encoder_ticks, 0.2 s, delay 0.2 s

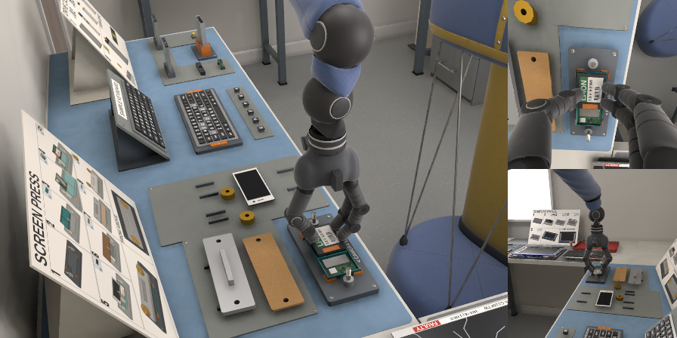R joints 100 -3 -113 81 -69 14 8, 763 206 47, -1 -1 -100, -97 24 0, 29, tips 0 -26 177, 15 25 178, -15 25 178. Torso joints 681. Camera 1212 802 703, -38 -73 -57, -86 50 -7
3191,2018,761,2970,1267,2206,2137,29,0,-26,177,15,25,178,-15,25,178,681

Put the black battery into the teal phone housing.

3187,2017,758,2969,1268,2202,2136,14,0,-21,175,15,20,177,-15,22,176,681
